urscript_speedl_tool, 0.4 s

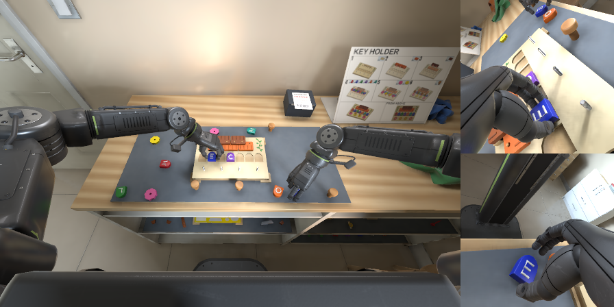R 224 536 237, 0 100 0, -69 0 -72, 50, tips 12 8 105, 20 71 106, 6 71 105, -8 34 56, -18 32 50. L -68 529 369, 0 100 0, -100 0 2, 25, tips 13 -20 104, 20 -57 105, 5 -57 105, -8 -35 48, -18 -34 44. Base. Head 0 54. Camera 568, 0 81 59, 100 0 0

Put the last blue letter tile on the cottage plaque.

speedl(in_tool([0.000, 0.002, 0.012, 0.00, 0.00, 0.00]), a=5) # right
rq_move(95) # right
set_thumb([0.000, 0.000, 0.000]) # right
set_index([0.000, 0.000, 0.000]) # right
set_middle([0.000, 0.000, 0.000]) # right
set_ring([0.000, 0.000, 0.000]) # right
set_little([0.000, 0.000, 0.000]) # right
speedl(in_tool([0.000, 0.000, 0.002, 0.00, 0.00, 0.00]), a=5) # left
rq_move(223) # left
set_thumb([0.000, 0.000, 0.000]) # left
set_index([0.000, 0.000, 0.000]) # left
set_middle([0.000, 0.000, 0.000]) # left
set_ring([0.000, 0.000, 0.000]) # left
set_little([0.000, 0.000, 0.000]) # left
set_base([0.000, 0.000, 0.000])
set_head([0.00, 0.00])
